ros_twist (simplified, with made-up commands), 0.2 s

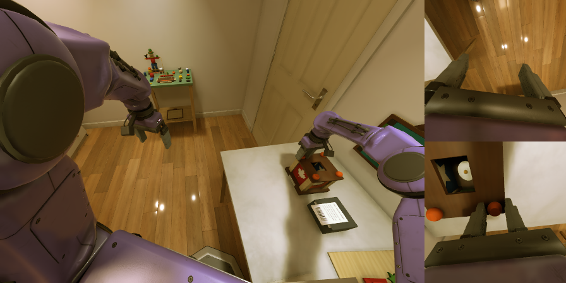R 655 -274 154, 0 0 -100, -48 88 0, 36. L 401 330 329, 0 0 -100, 0 100 0, 94. Base. Camera 126 24 713, 64 20 -74, 30 -95 0

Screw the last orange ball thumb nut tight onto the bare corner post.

right_twist: {linear: {x: -0.002, y: -0.001, z: 0.000}, angular: {x: 0.00, y: 0.00, z: 2.27}}
right_gripper: {position: 0.036}
left_twist: {linear: {x: 0.000, y: 0.000, z: 0.000}, angular: {x: 0.00, y: 0.00, z: 0.00}}
left_gripper: {position: 0.094}
cmd_vel: {linear: {x: 0.000, y: 0.000}, angular: {z: 0.00}}
